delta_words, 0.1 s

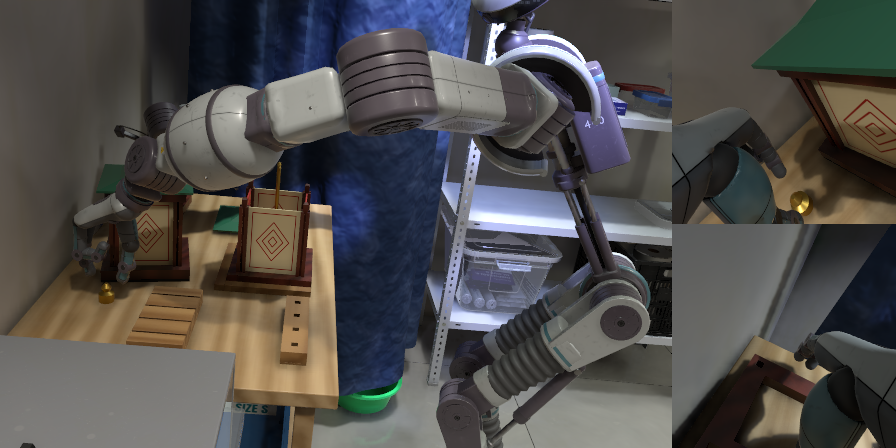R -406 580 1598, -14 99 0, 2 0 100, 119, tips 21 -38 135, 30 154 136, 6 154 137. L -367 547 1094, 1 100 0, 97 -1 -24, 26, tips 22 -26 153, 22 -90 154, 8 -54 93. Base. Camera 1410, 4 35 93, 100 -10 0

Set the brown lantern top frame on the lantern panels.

R down 13 tipaway 0t500500500i500500500m500500500 L right 0 close 1t500500500i500500500m500500500 B500500500
